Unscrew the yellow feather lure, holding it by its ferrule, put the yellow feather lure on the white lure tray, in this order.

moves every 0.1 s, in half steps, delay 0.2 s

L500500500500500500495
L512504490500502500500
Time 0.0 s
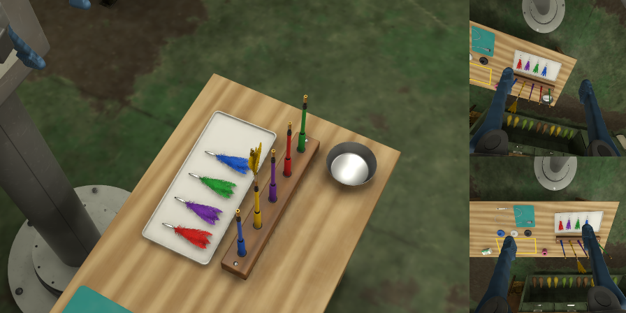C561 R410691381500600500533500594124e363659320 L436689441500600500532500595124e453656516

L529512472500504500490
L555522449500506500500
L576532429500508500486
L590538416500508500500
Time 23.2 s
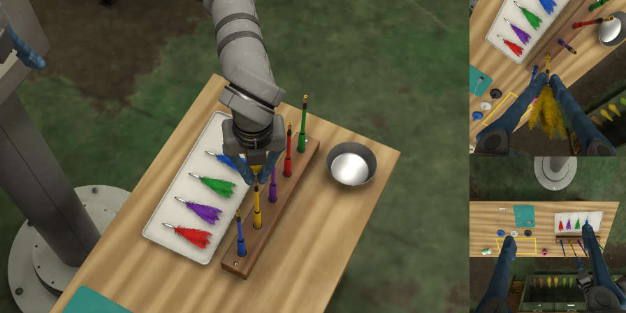C561 R410691381500600500533500594124e363659320 L497761384500600500598500519006e477713464

L500500500498396500529e496542489
L500500500498430500500e496538489
hold
hold
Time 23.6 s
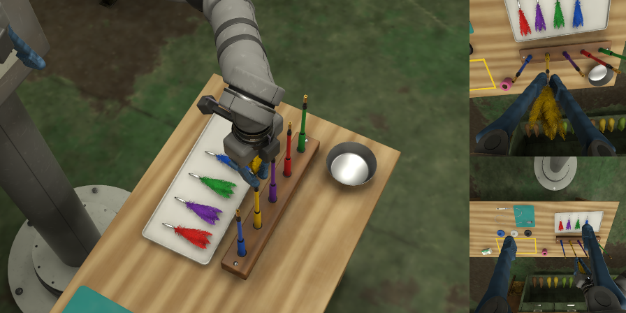C561 R410691381500600500533500594124e363659320 L497761384500600501569499572006e477717462

hold
hold
L500500500500514500500
L500500500500556500500e503478506
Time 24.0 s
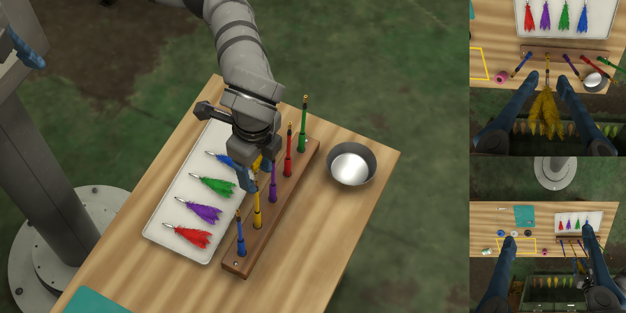C561 R410691381500600500533500594124e363659320 L497761384500600500557500582035e477721461

L500500500500598500500e504466509
L500500500500630500500
L500500500500644500500
L500500500500648500500
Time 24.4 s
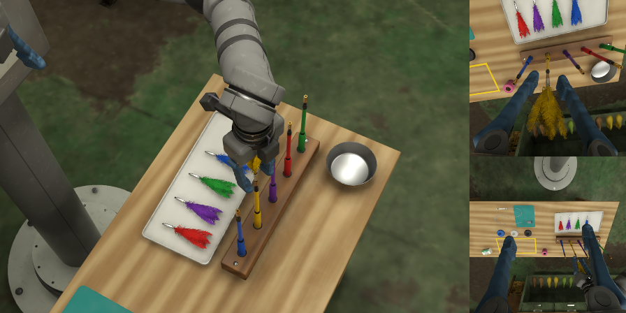C561 R410691381500600500533500594124e363659320 L497761384500600500580500560035e477718462

L500500500500650500500
L500498500500650500500
L500500500500650500500
L500498500500650500500
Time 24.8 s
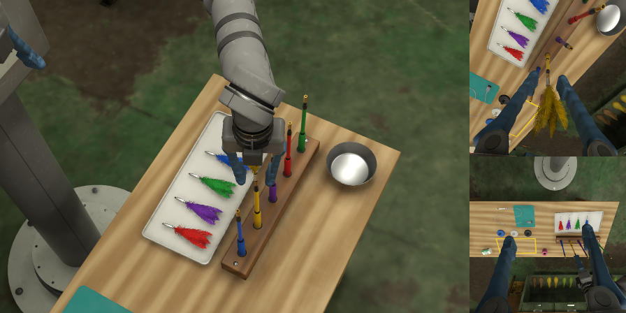C561 R410691381500600500533500594124e363659320 L497761384500600500599500483035e477712464

L500500500500650500500
L500500502500652500500e498478502
L500500502500652500500
L500500500500652500500
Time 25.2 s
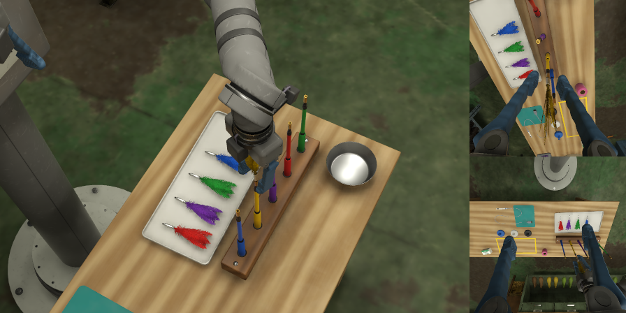C561 R410691381500600500533500594124e363659320 L497761384500600500562500422035e477707464

L500500500500650500500
L500498500500650500500
L500500500500650500500
L502498500500650500500
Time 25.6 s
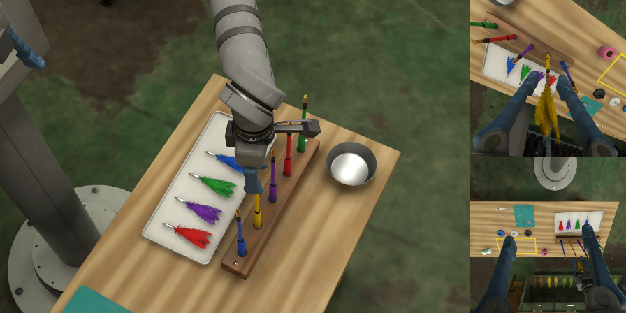C561 R410691381500600500533500594124e363659320 L497761384500600500473500404035e477703465

L500500500500650500500
L500500500500650500500
L500500500500652500500e498486500
L500500500500652500500
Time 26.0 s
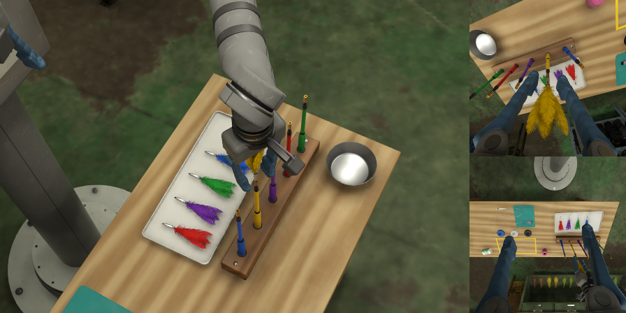C561 R410691381500600500533500594124e363659320 L497761384500600500411500455035e476699465

L500500500500652500500
L500500500500650500500
L500500500500650500500
L500500500500650500500
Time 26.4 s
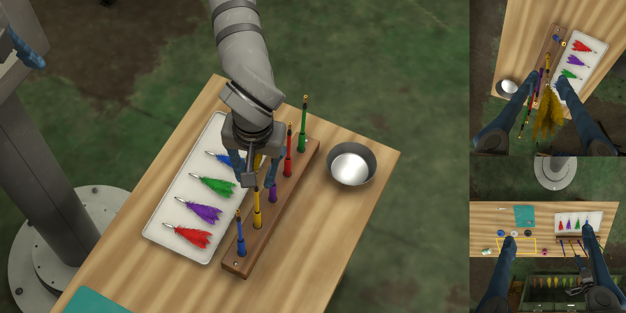C561 R410691381500600500533500594124e363659320 L497761384500600500407500536035e476697465

L500500500500652500500
L500500500500652500500
L500500500500652500500
L500498500500650500500
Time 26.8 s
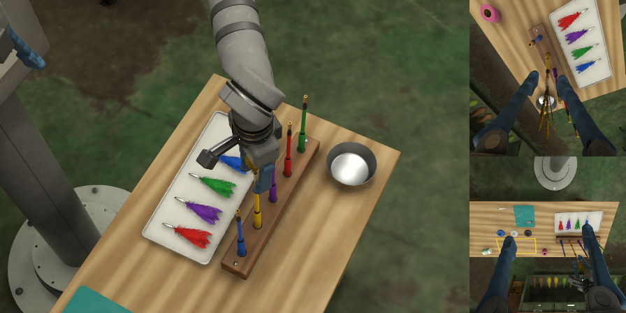C561 R410691381500600500533500594124e363659320 L497761384500600500464500593035e475694465

L500498500502636500500
L500500500502596500500
hold
hold
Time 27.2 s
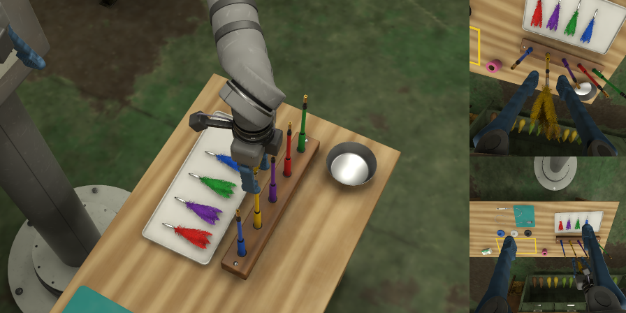C561 R410691381500600500533500594124e363659320 L497761384500600500542500591035e475692465

L500500500500506500465
hold
hold
hold
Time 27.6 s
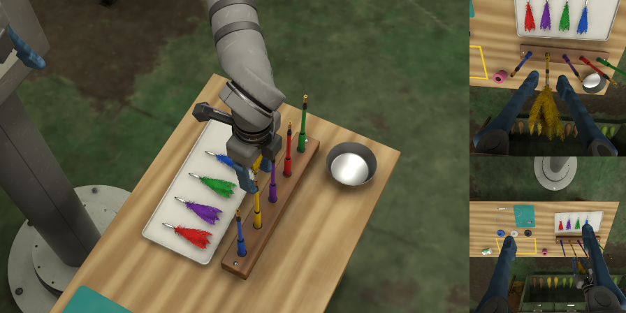C561 R410691381500600500533500594124e363659320 L497761384500600500555500584035e474691464

hold
hold
hold
hold
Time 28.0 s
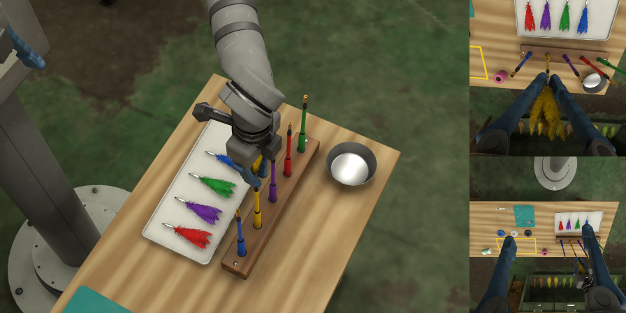C561 R410691381500600500533500594124e363659320 L497761384500600500555500584005e474691464

L500500500500452500500e504510501
L500500500500406500500
L500500500500370500500
L500500500498356500500
L500500500498352500500
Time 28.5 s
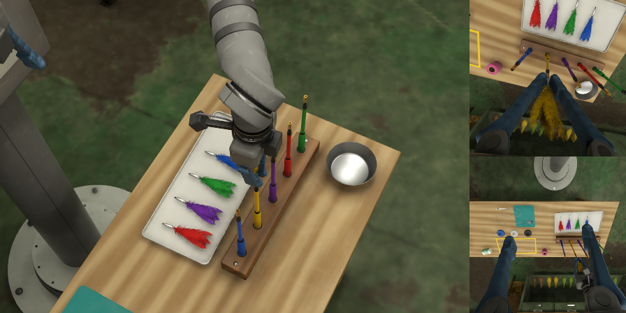C561 R410691381500600500533500594124e363659320 L497761384500600500537499593005e474692464

L500500500498350500500
L500500500500350500500
L500500502500348500500
L500500502500348500500e505520503
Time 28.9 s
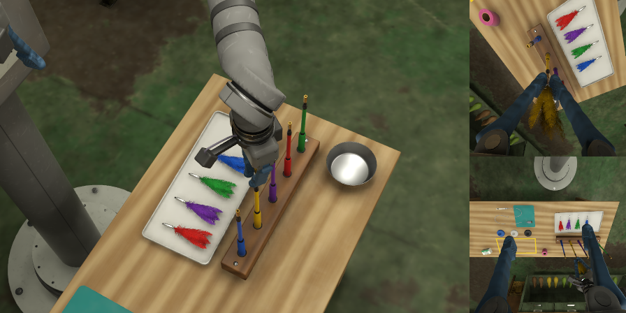C561 R410691381500600500533500594124e363659320 L497761384500600500450500587005e475694465

L500500502500348500500
L500500502500350500500
L500500502500350500500
L500500502500348500500
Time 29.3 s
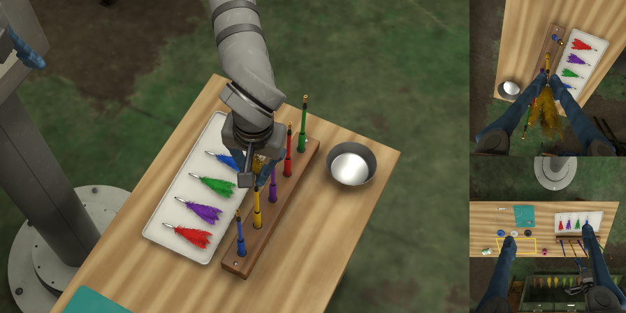C561 R410691380500600500533500594124e363659320 L497761384500600500402500521005e476697465

L500500502500348500500
L500500502500348500500
L500500502500350500500e504526501
L498500502500350500500
